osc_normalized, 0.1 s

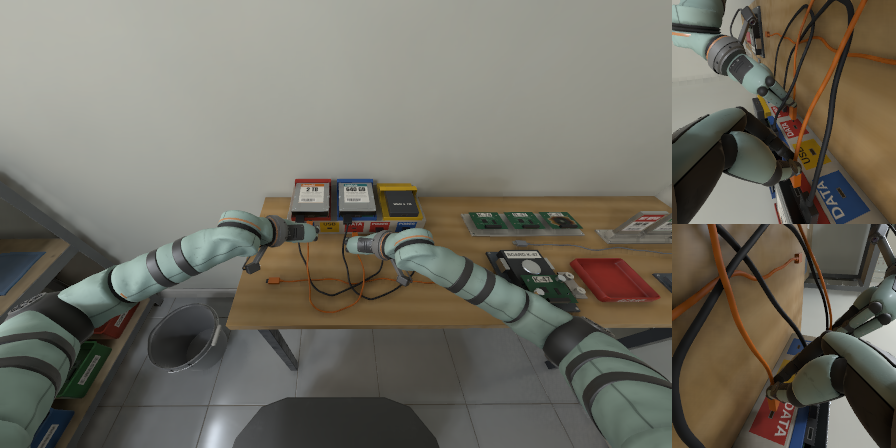R 524 -54 860, 71 1 -71, 2 100 3, 0, tips 13 33 105, 13 46 106, 6 37 57. L 523 70 910, 73 -3 -69, 3 100 -1, 0, tips 13 -33 104, 13 -47 106, 6 -37 56. Base. Head 0 40. Camera 154 0 1348, 67 0 -74, 0 -100 0

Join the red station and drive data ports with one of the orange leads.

[0.028, 0.001, -0.003, 0.010, 0.023, 0.002, 1.00, 0.000, 0.000, 0.000, 0.000, 0.000, 0.000, 0.000, 0.000, 0.000, 0.024, -0.004, -0.005, -0.043, -0.012, 0.004, 1.00, 0.000, 0.000, 0.000, 0.000, 0.000, 0.000, 0.000, 0.000, 0.000, 0.000, 0.000, 0.000, 0.000, 0.000]
